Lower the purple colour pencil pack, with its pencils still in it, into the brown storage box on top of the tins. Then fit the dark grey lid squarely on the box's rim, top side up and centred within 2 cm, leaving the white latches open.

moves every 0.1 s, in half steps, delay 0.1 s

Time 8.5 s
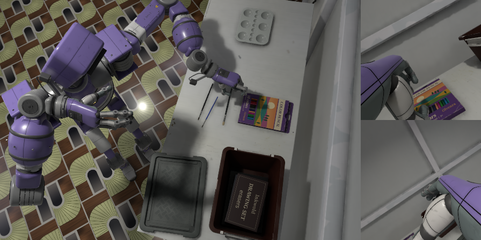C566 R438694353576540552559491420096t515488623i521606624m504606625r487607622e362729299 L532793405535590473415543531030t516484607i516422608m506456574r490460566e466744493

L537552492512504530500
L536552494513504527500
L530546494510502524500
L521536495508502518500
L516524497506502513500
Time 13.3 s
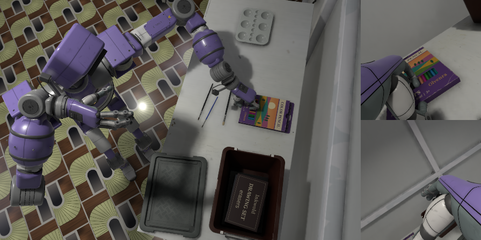C566 R438694353576540552559491420096t515488623i521606624m504606625r487607622e362729299 L542817403515597481409521536019t516478607i517431609m506456567r490459559e477746482

L496476501485496469500t500500499i501505498m500501501r500500501
L497482499489496474500
L497486499492498482500i501505497m500500503r500500502
L497490499496498487500r500500502
L500496500497500492500i501505497
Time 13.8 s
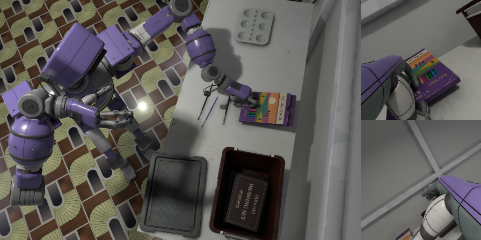C566 R438694353576540552560491420096t515488623i521606624m504606625r487607622e362729299 L542811403537589472416545530019t516479606i517432608m506456569r490459560e475746485

hold
hold
hold
L499490496499502498500
L497478492501506497500
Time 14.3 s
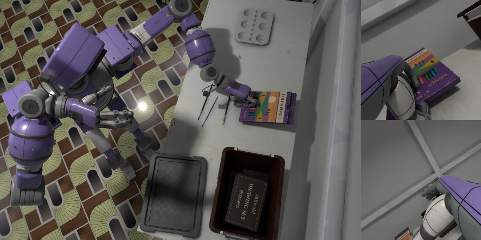C566 R438694353576540552559491420096t515488623i521606624m504606625r487607622e362729299 L542811402539588471417547530020t516479606i517432608m506456570r490459562e475746485

L498464488503512495500
L497450486502518493500
L497436480501524491500
L497428472504530492500
L497428461506532492500e497488503
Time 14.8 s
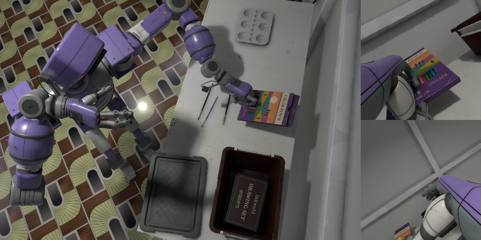C566 R438694353576540552559491420096t515488623i521606624m504606625r487607622e362729299 L542798398538586467426550544020t516479607i517432608m506456570r490459562e472743487

L496438451506532492500
L495446436506534494500
L494460426509534495500
L497466417509536497500
L498470412510536499500t499499500i501505497
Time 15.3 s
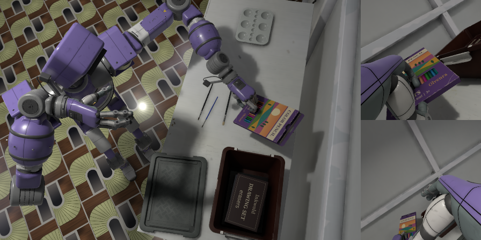C566 R438694353576540552559491420096t515488623i521606624m504606625r487607622e362729299 L540784381532587462446549568020t516479607i517432608m506456570r490459562e479742480

L496472413509536497500
L493472410509536497500
L493476411509536497500
L495482415509536497500e537542409
L493490418509538497500e532528402
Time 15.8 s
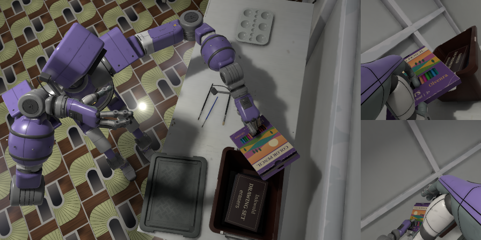C566 R438694353576540552559491420096t515488623i521606624m504606625r487607622e362729299 L538777357519590462473542587020t516479607i518433607m506456570r490459562e491755459

L495496422509536497500
L496504427509534497500
L497506429509536497500
L495508430511536496500
L496508432511534496500
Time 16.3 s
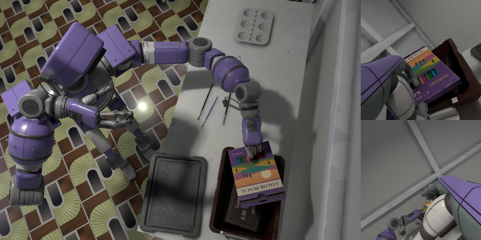C566 R438694353576540552559491420096t515488623i521606624m504606625r487607622e362729299 L536778336508594466506533594020t516479607i518433607m506456570r490459562e495759429

L497514440509528497500
L499522452509524497500
L499530466509516497500
L499536477508510497500
L501542489508504497500
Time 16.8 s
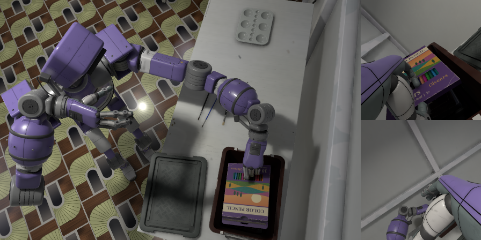C566 R438694353576540552559491420096t515488623i521606624m504606625r487607622e362729299 L535784323503597474528524593020t515479607i518433607m506456570r490459562e491755406

L501544497508500497500
L501544502506498498500
L501536502506498498500
L501526502
L500518500502500499500
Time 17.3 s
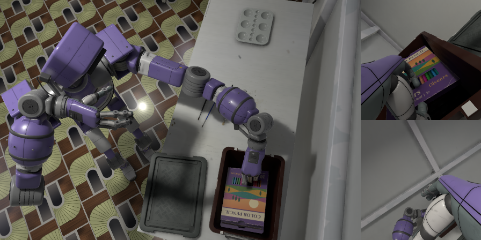C566 R438694353576540552559491420096t515488623i521606624m504606625r487607622e362729299 L535795322505598480529517594020t515479607i518433607m506456570r490459562e490758404

L502510499502500499500
L502506499
hold
hold
hold
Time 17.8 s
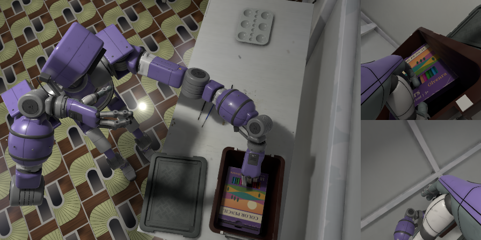C566 R438694353576540552559491420096t515488623i521606624m504606625r487607622e362729299 L535797322505598481529516594020t516479607i518433607m506456570r490459562e490758403

Lt500499500i500502499
L500502500500500500500t499500500i500501500
Lt500501500i500499500
Lt500502500i500498500
L500498500t500503500i500497500
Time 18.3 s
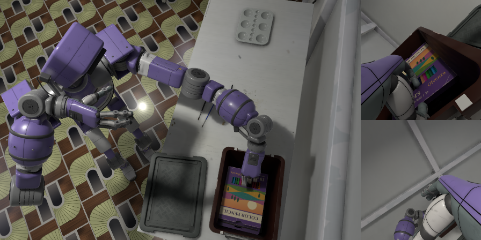C566 R438694353576540552559491420096t515488623i521606624m504606625r487607622e362729299 L535797323505598482529516594021t515480607i518432607m506456570r490459562e490758403

Lt500504500i500496500
Li499493500m500500502r500501502
L500500500t501500499m500500503r500501503
Lm500500504r500501503
Lr500500502
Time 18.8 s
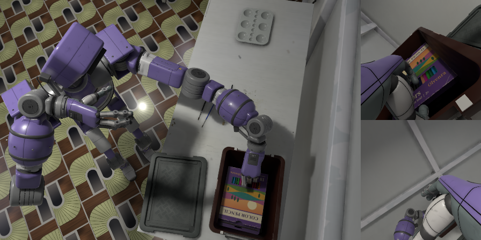C566 R438694353576540552559491420096t515488623i521606624m504606625r487607622e362729299 L535797322505598482529516594028t516483607i517424607m506456572r490460564e490758403

Lr500500502
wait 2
L500494500
L500486500
L500476500
L498468501
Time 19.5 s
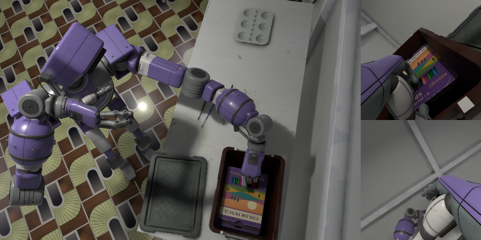C566 R438694353576540552559491420096t515488623i521606624m504606625r487607622e362729299 L535795322505598481529516594027t516483607i517424607m506456574r490460566e490757403

L496454499502496499500
L495444497500492500500
L490434497500488500500e511476526
L486434496500484500500
L484442495501482502500
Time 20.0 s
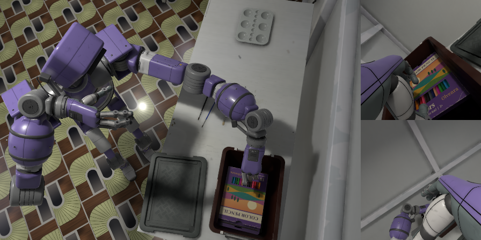C566 R438694353576540552559491420096t515488623i521606624m504606625r487607622e362729299 L534780322507598482522516596027t516483607i517424607m506456574r490460566e492751408

L484448495501482502500
L488462496500486500500
L493476498498490501500
hold
L500498500
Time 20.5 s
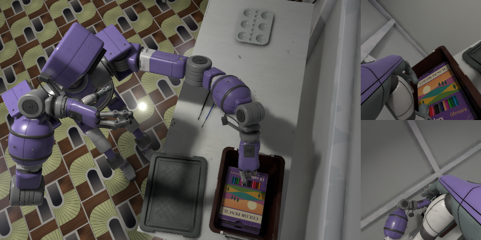C566 R438694353576540552560491420096t515488623i521606624m504606625r487607622e362729299 L530770321508598483509516598027t516483607i517424607m506456574r490460566e493749411

hold
hold
hold
Lt514493503i499492504m500500505r500500501
Lt538475501i501470508m499490532r500501516
Lt550454490i505447499m497447551r497475548
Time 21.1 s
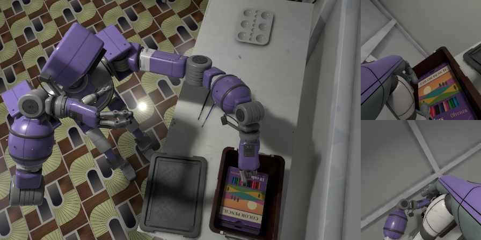C566 R438694353576540552559491420096t515488623i521606624m504606625r487607622e362729299 L530769321508598483509516598026t531476610i516414612m506457583r490461569e493749411

Lt540439475i506445487m498402531r493423547
Lt510437467i508465485m500400497r493401519
Lt490454472i507484488m501437476r496422490
Lt486475484i505497497m501483487r499463481
Lt491492496i502508505m500504502r500488489
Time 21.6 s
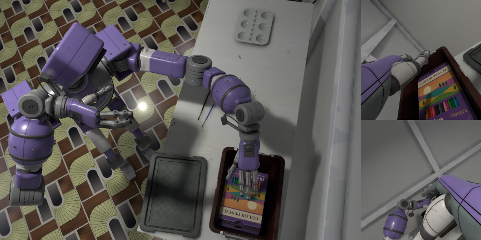C566 R438694353576540552559491420096t515488623i521606624m504606625r487607622e362729299 L530770321508598483509516598030t562399574i526359599m505349605r483362604e493749411

Lt499501502i498530514m500523513r500505503
Lt502504504i497548509m500545513r502531513
Lt504506505i498545501m500554502r503552509
Lt505505504i499530495m500543493r503551498
Lr502531493
